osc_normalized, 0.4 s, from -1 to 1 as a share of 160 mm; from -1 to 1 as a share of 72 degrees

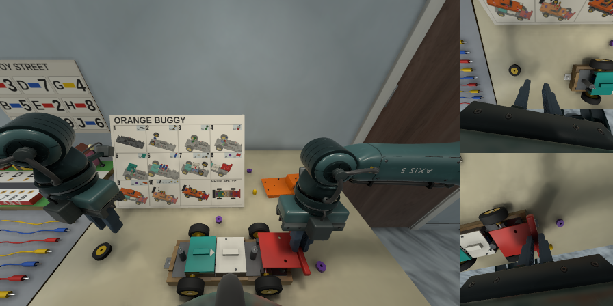R 277 -151 87, -15 0 -99, 0 -100 0, 11. L 300 260 128, 0 -1 -100, -22 -98 0, 25. Base. Head 0 35. Camera 117 0 442, 82 0 -57, 0 -100 0

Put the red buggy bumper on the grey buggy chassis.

[-0.001, 0.001, -0.071, 0.000, -0.007, 0.007, 1.00, 0.000, 0.000, 0.000, 0.000, 0.000, 0.000, 0.55, 0.000, 0.000, 0.000, 0.000, 0.000]
